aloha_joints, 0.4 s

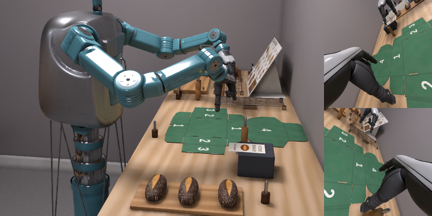R joints 65 38 -45 84 82 -67 -28, 587 -171 163, 9 14 -99, 52 84 17, 69, tips 15 -10 124, 16 104 124, 6 43 75. L joints 65 41 -44 81 87 -68 -34, 590 205 161, 8 -14 -99, -52 84 -17, 68, tips 15 10 123, 16 -102 125, 6 -43 75. Torso joints 317. Base. Camera 589 -1724 593, -15 95 -28, 99 15 0
[1.131, 0.712, -0.768, 1.408, 1.512, -1.184, -0.587, 0.71, 0.015, 0.010, 0.123, 0.016, -0.102, 0.125, 0.006, -0.043, 0.075, 1.128, 0.660, -0.780, 1.466, 1.428, -1.172, -0.487, 0.72, 0.015, -0.010, 0.124, 0.016, 0.104, 0.124, 0.006, 0.043, 0.075, 0.317, 0.000, 0.000, 0.000]

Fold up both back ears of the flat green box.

[1.132, 0.624, -0.792, 1.233, 1.504, -1.170, -0.734, 0.39, 0.015, -0.011, 0.113, 0.015, -0.079, 0.109, 0.006, -0.043, 0.075, 1.100, 0.607, -0.805, 1.357, 1.396, -1.118, -0.613, 0.43, 0.015, 0.008, 0.118, 0.016, 0.083, 0.114, 0.006, 0.043, 0.075, 0.317, 0.000, 0.000, 0.000]
